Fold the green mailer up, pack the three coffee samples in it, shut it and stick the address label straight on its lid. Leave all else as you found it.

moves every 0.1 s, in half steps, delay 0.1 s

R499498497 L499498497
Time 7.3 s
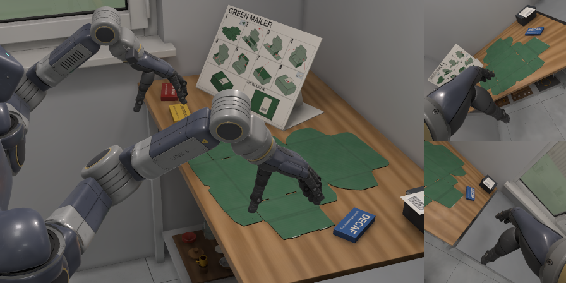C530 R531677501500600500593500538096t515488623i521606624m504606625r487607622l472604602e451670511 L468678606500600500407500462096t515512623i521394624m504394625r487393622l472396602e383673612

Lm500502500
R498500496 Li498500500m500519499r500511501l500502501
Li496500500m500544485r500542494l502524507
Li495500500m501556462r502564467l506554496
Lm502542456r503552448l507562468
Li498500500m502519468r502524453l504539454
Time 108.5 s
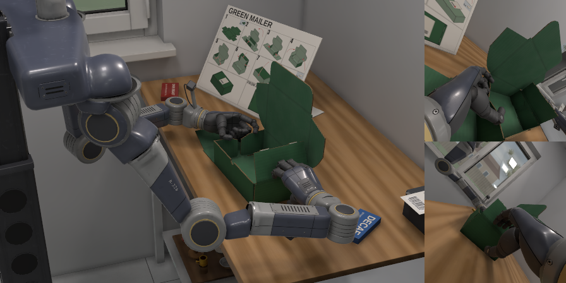C530 R543726584481564574459426554060t515509624i521583625m504585625r488585621l472586609e494708523 L522724647546511412412498453046t515497615i515416617m506456574r490460566l479461560e413722634

R478490548480504490500t501520498i500491500m500494499
R478498551480504490500t500497500i500506501m500498500
R481506548477506491500i500512501
R485512541473506493500t499488501i500516502
R493510527470506493500i501508500
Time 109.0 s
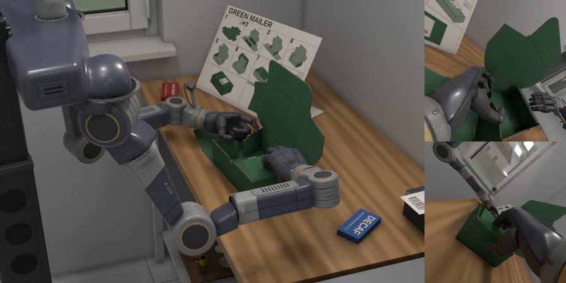C530 R538725595491580559456444570056t515513624i521585625m504582625r488583621l472585609e488712526 L522724647546511412412498453046t515498615i515416616m506456574r490460566l479461560e413722634

R497508515466506493500t500501500i500499500m500498500r500498500l500498500
R497508510464506492500t500506500i500496500m500498500r500495500l500495500
R499510512465506490500t500509499i500494500e513492495
R499512509467506488500 Li497499501
R498512506466506485500
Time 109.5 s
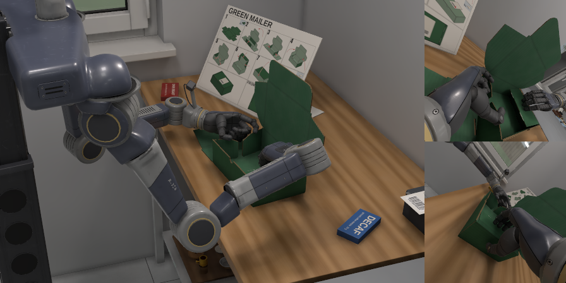C530 R538727598500594533457470585048t515518624i521583625m504581625r488578622l472580609e490711525 L522724647546511412412498453046t515498615i515415616m506456574r490460566l479461560e413722634

R498514506467504484500t500504500i500496500m500497500r500497500l500497500
R499514504469504485500i500496500m500496500
R500514503471506486500t500503500i500496500r500497500l500497500
R502514501474504489500t500504500i500496500m500496500r500497500l500497500
R503514500478504489500i500496500r500497500l500497500 Li498500499
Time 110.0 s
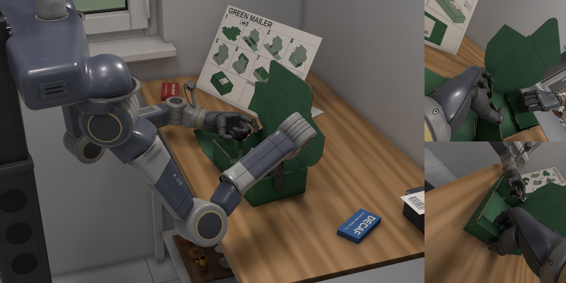C530 R538731597513599504459502591039t515523624i521578625m504577625r488575622l472577609e493709526 L522724647546511412412499453046t514497615i515415617m506456574r490460566l479461560e413722634

R501514498483504490500t500503500m500497500r500497500l501497500 Lt491502499
R500514497489502495500t500503500i500496500m500497500r500497500l501497500
R501514496t500503500m500497500r500497500l500497500
R502514494503498502500t500503500i500496500m500497500r500497500l500497500
R503512492509498504500t500503500m500497500r500497500l500497500
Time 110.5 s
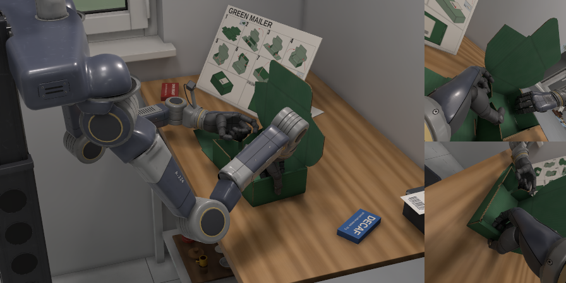C530 R539735596518598494460512591029t515528624i521573625m504573625r488570622l472572609e493708527 L522724647546511412412499453046t514497615i515416616m506456574r490460566l479461560e413722634

R503510492511498505500t500503499i500496499m500497500r500497500l500497500
R503508492511498505500t500503499m500497500r500499500l500497500
R503508492509500504500t500503499i500497500m500497500
R503508492506500502500i500497500r500499500
R503510492t500503500i500496500m500496500l500499500 Li497499500
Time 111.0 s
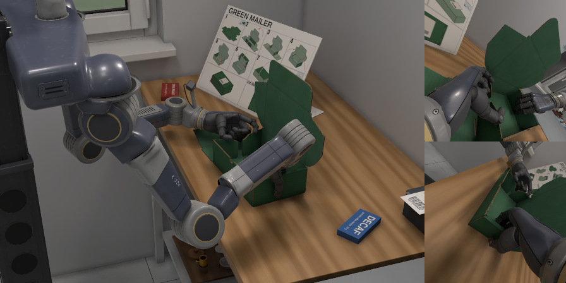C530 R539736596514599504459502591024t515532623i521572625m504571625r488569622l472568609e491710526 L522724647546511412412499453046t514497615i515416616m506456574r490460566l479461560e413722634

R504514491499500502500t500504499i500495499m500496499
R504518491t500504499
R504522491t501505499i500494499 Lt491503498
R505524489t501506498i500493499m500495499r500498499
R505526489t501507498
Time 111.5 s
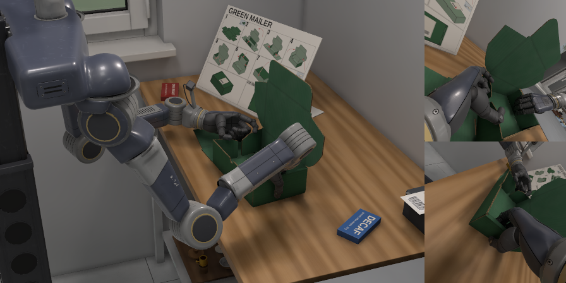C530 R539737596514599506458501591023t515533623i521572625m504571624r488569622l472568609e491710526 L522724647546511412412499453046t514497615i515416616m506456574r490460566l479461560e413722634

R505526489t501508498i500492499
R507524487t501509498r500499500
R507516487t501510497i500491499m500494500
R505506486t501511496i499490498
R505500489t501511496i499489498m500493499 Lt492504499
